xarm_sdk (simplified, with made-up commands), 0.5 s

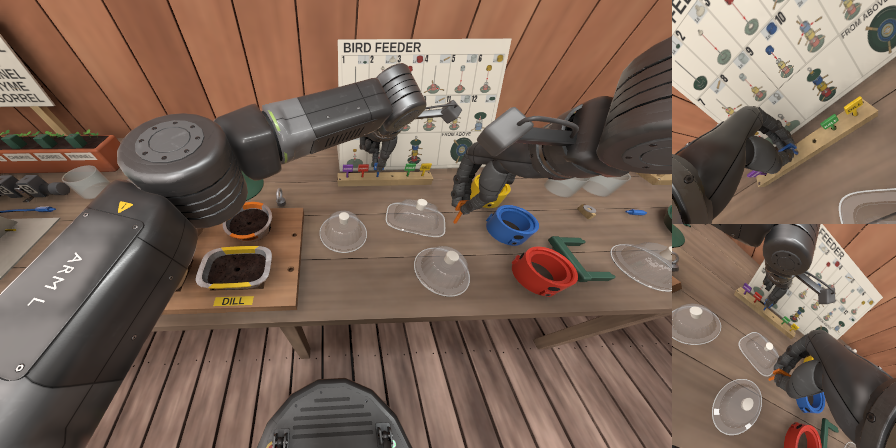R 423 -228 138, 0 0 -100, 100 2 0, 1, tips 15 38 124, 23 53 125, 6 54 125, -10 42 56, -22 42 51. L 643 -139 56, 0 0 -100, -100 6 0, 1, tips 15 -38 124, 24 -54 125, 6 -54 125, -9 -40 58, -21 -40 53. Base. Camera 175 -6 396, 63 -3 -77, -4 -100 1
right.set_servo_cartesian([422.8, -228.2, 138.2, 179.9, -0.1, 91.1])
right.set_gripper_position(4)
right.move_thumb(14.8, 37.7, 123.7)
right.move_index(23.1, 52.7, 125.4)
right.move_middle(6.4, 53.7, 125.1)
right.move_ring(-10.0, 42.4, 56.1)
right.move_little(-21.8, 41.6, 50.8)
left.set_servo_cartesian([643.5, -138.9, 56.1, -179.9, -0.2, -93.3])
left.set_gripper_position(7)
left.move_thumb(15.2, -38.5, 123.9)
left.move_index(24.1, -54.2, 125.2)
left.move_middle(6.0, -54.2, 125.1)
left.move_ring(-9.5, -40.4, 58.2)
left.move_little(-21.3, -40.3, 52.7)
base.move(0.0, 0.0, 0.0)

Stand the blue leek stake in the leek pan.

right.set_servo_cartesian([422.5, -228.6, 138.3, 179.9, -0.1, 91.1])
right.set_gripper_position(0)
right.move_thumb(16.2, 48.3, 120.1)
right.move_index(22.1, 46.3, 123.2)
right.move_middle(6.0, 49.6, 123.1)
right.move_ring(-10.5, 41.9, 56.7)
right.move_little(-21.4, 41.6, 50.8)
left.set_servo_cartesian([630.2, -94.4, 134.9, -179.9, -0.2, -93.3])
left.set_gripper_position(0)
left.move_thumb(16.2, -49.1, 120.3)
left.move_index(23.0, -49.4, 123.4)
left.move_middle(5.7, -49.4, 122.9)
left.move_ring(-10.5, -41.6, 55.9)
left.move_little(-21.2, -41.1, 51.8)
base.move(0.1, 0.2, 0.0)
